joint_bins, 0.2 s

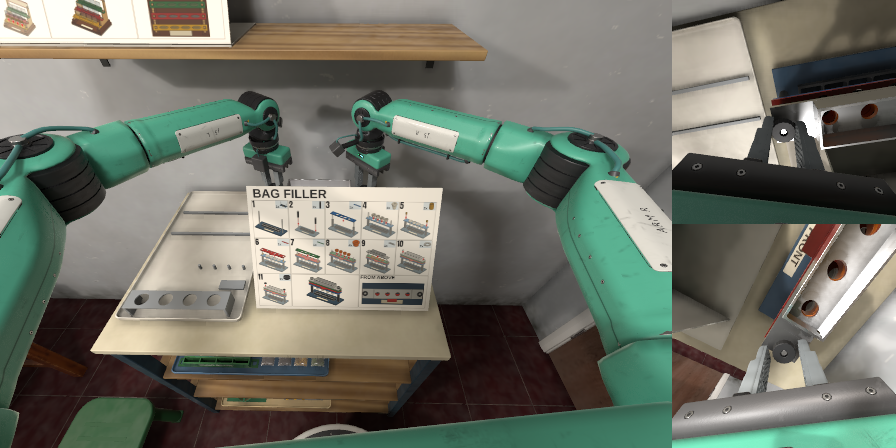R joints 89 24 -91 71 -90 88 -78, 715 -133 164, 0 1 -100, 81 58 0, 34. L joints 93 18 -99 62 -84 84 17, 745 115 160, 0 0 -100, -45 -89 0, 26. Torso joints 654. Base. Camera 139 -8 626, 69 -6 -72, -8 -100 0

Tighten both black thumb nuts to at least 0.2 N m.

128 129 128 129 127 127 43 79 127 128 130 128 125 130 44 28 128 128 128 128
